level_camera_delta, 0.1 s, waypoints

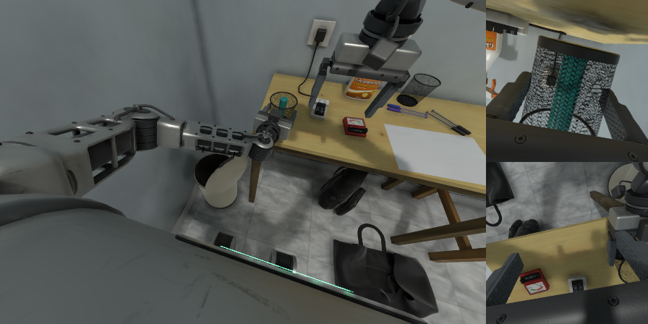R 214 229 298, 0 100 0, -96 0 29, 110. L 133 372 456, 42 15 89, -91 0 42, 81. Camera 1163, 0 84 55, 100 0 0

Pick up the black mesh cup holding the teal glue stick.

L500488500500500500491
